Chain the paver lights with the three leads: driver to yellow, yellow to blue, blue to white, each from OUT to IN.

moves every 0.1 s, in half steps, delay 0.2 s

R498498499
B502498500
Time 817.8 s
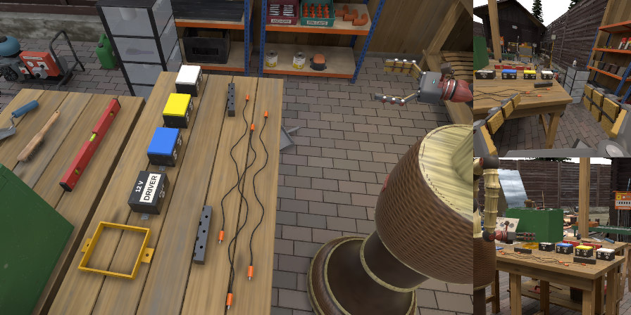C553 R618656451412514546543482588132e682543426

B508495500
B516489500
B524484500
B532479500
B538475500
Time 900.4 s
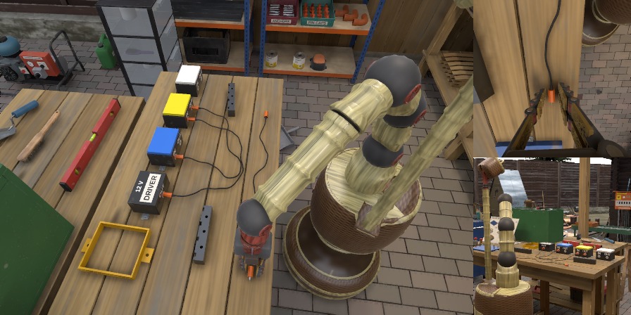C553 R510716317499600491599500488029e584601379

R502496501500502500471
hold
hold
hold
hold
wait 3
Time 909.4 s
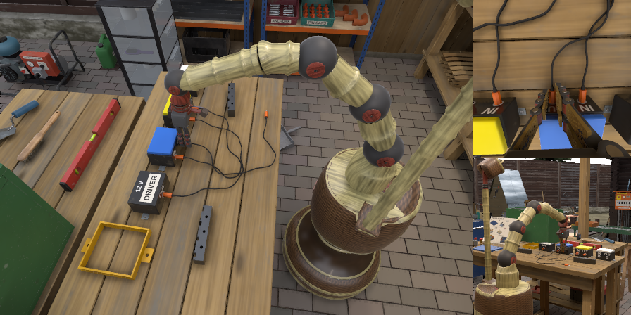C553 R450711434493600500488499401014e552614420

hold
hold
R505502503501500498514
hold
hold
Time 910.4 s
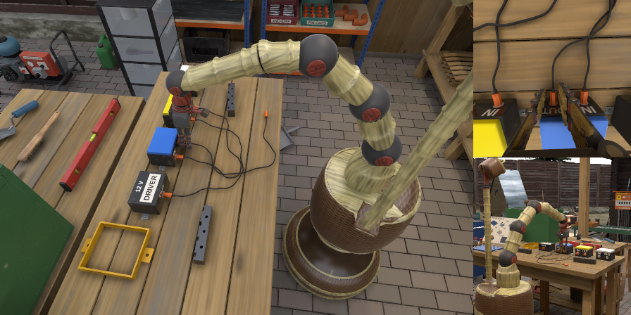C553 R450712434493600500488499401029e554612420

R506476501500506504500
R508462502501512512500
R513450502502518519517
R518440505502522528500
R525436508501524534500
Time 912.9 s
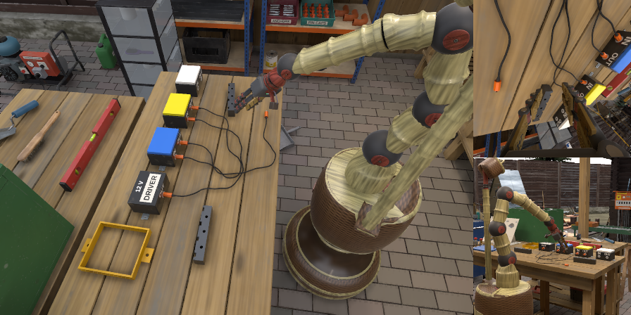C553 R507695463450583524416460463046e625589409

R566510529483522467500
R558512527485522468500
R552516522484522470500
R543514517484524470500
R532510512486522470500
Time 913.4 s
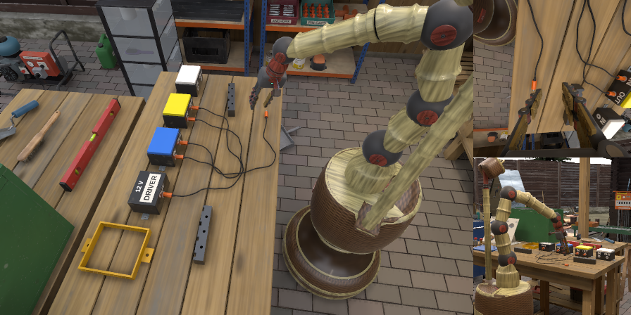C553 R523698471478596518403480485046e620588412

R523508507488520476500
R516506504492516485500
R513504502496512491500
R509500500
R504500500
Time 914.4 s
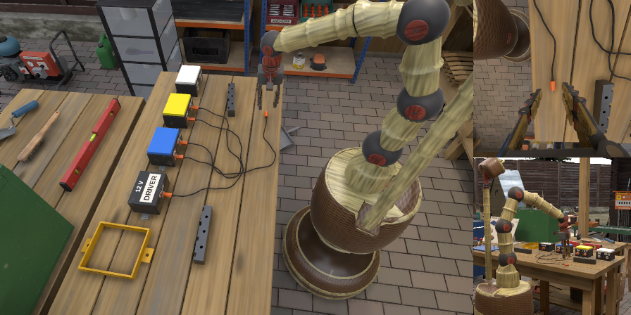C553 R530702474500600508400500505046e609589419

R500498496
R498498495
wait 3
R500512496500500500483
R501528494
R499548493
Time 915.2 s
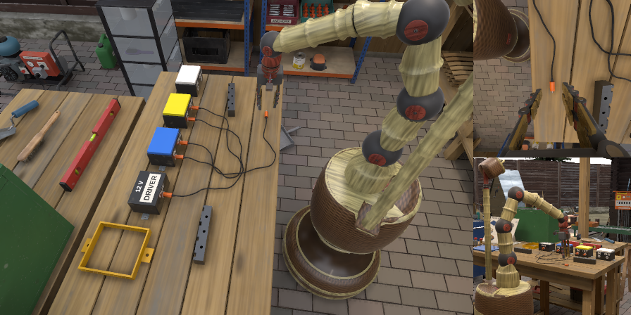C553 R530702474500600509400500505046e609589419

R500554496
R501550498
R502538501
R500524500
R501514498502500501500
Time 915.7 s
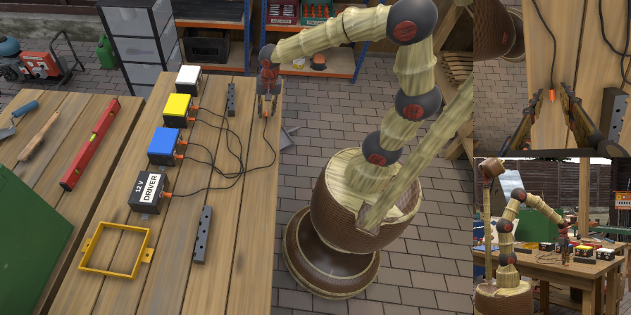C553 R529714473501600508400500505031e605591421

hold
hold
R501498498
R501498498500500500471
hold
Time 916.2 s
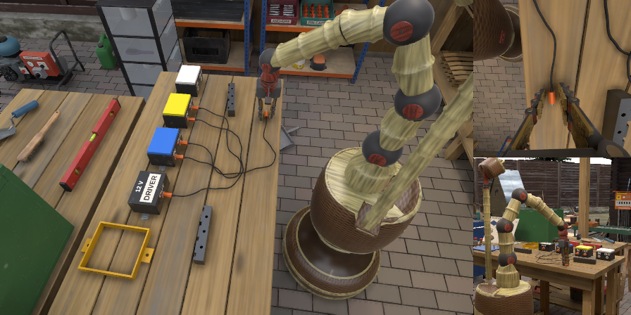C553 R529717473500600509400500505029e603591422

hold
hold
hold
hold
hold
hold
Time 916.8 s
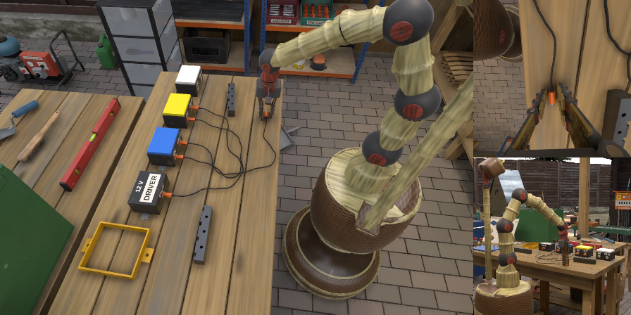C553 R529717473500600509400500505020e603591422

hold
hold
hold
hold
R501498498500500500510
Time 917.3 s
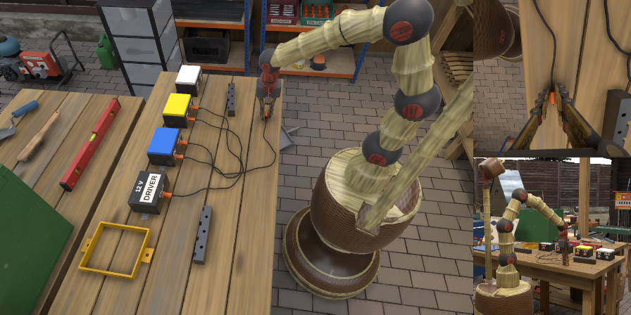C553 R529717473500600509400500505014e603591422

R501498498500500500507
hold
hold
hold
hold
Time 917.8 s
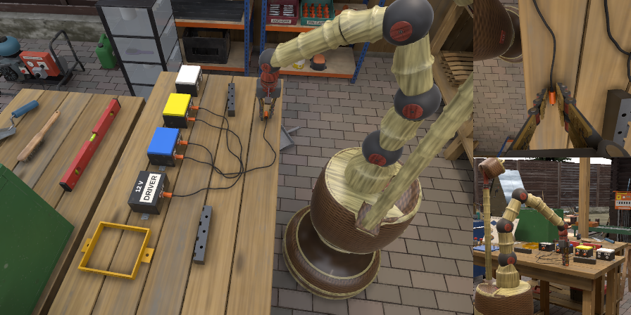C553 R529717473500600509400500505024e603591422

hold
R502496501
R502496501500500500477
hold
R501498498
hold
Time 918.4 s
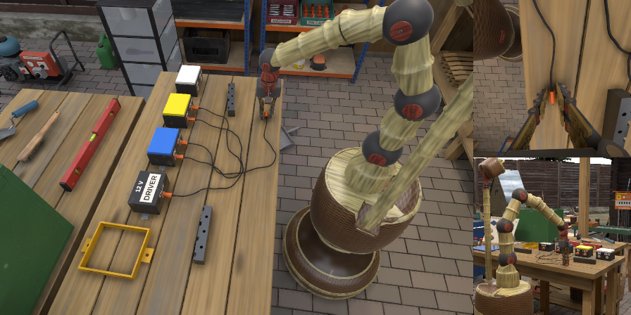C553 R529717474500600509400500505018e603591422

hold
hold
hold
hold
R498488499502498501500
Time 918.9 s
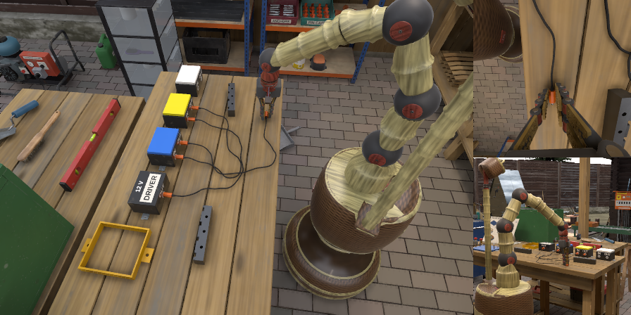C553 R529717474500600509400500505014e603591423

R497476501502496501500
R494460504505490507500
R491450504510484516500
R487436507515480523500
R486426506520478526500
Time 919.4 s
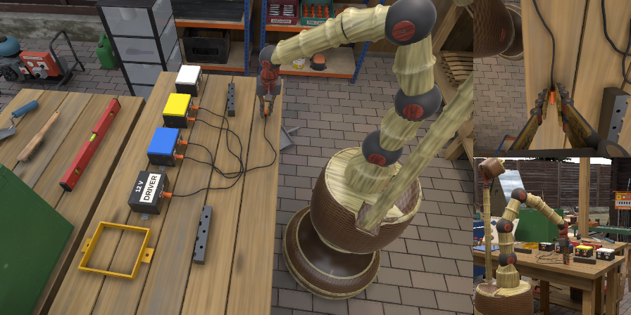C553 R529713474498599510400498502014e605591421

R482420509522478527500
R482420509524480528500
R480420512524480528500
R479422514524482528500
R476424517525482526500
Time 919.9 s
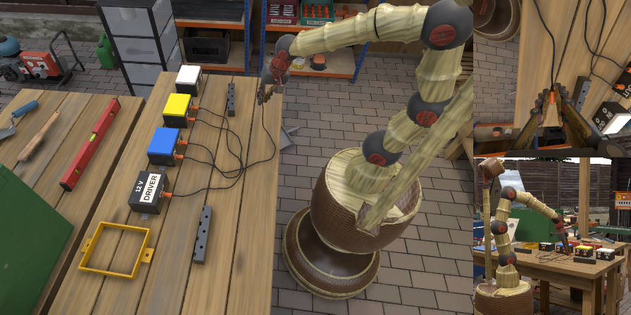C553 R524694477471592525405476480014e625588409

R472426520528482525500
R466428523528482525500
R461436528529482523500
R453450535529482522500
R446468540530480515500
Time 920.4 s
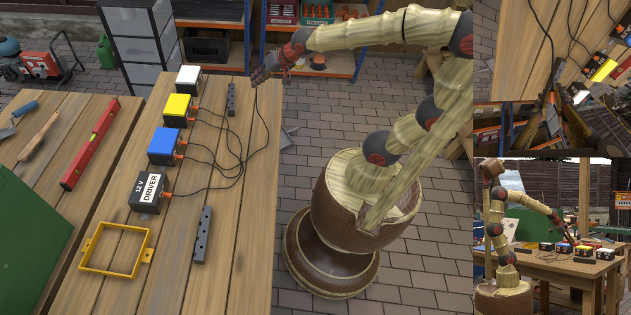C553 R518678482449578536416463461014e634589403

R442488544530478502500
R439502545528476489500
R439510545526474484500
R441510546527474482500
R443510545527474482500
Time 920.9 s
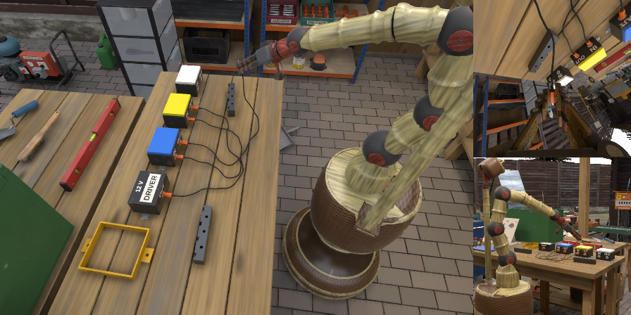C553 R502672493437565543428472436014e623588410

R442510544525474481500
R442512544522476480500
R442514544514476476500
R443522541504480470500
R448532536494482468500
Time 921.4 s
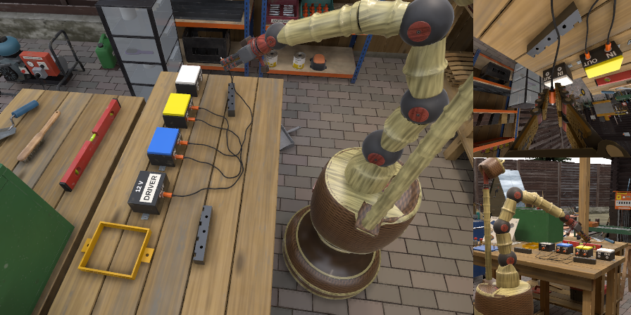C553 R489675504438566543441496419014e610590419

R454548528490484466500
R462558521489484468500
R469566513489482468500
R474568507488482467500
R480570503485482468500
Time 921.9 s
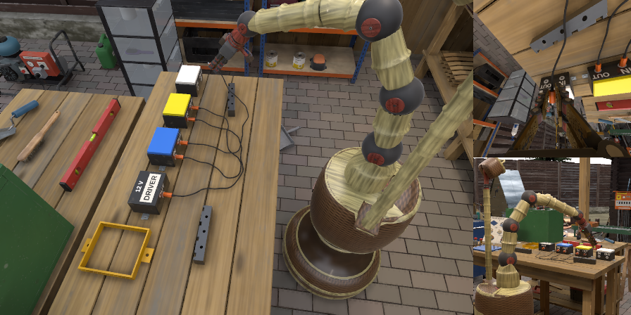C553 R475686513454584529457508410014e585598437

R484568501485482468500
R488562501484480470500
R490554497484480470500
R495542497484480474500
R496530496485482477500
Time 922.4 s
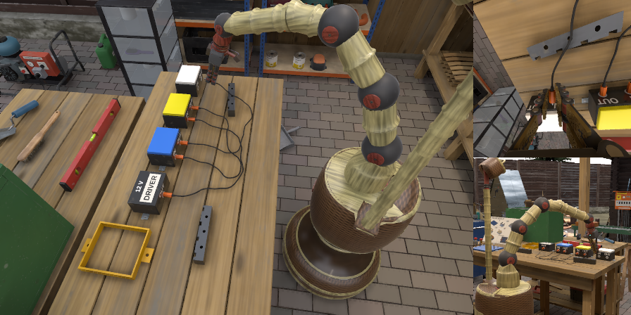C553 R470704514477597511475506403014e567611450

R497518496489486486500
R499512497495490493500
R501506498501494498500
R501502498
hold
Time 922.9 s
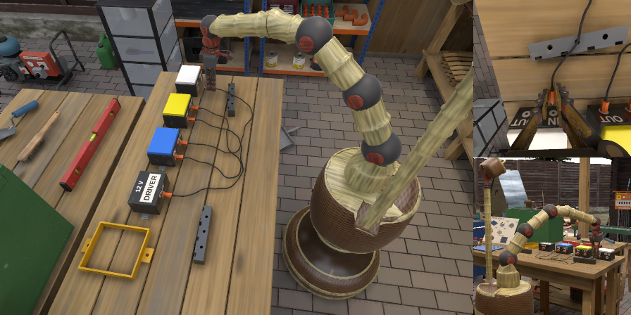C553 R469710514491600500488499401014e559619455

R499500497500500500500
hold
hold
hold
R491494500500498500500
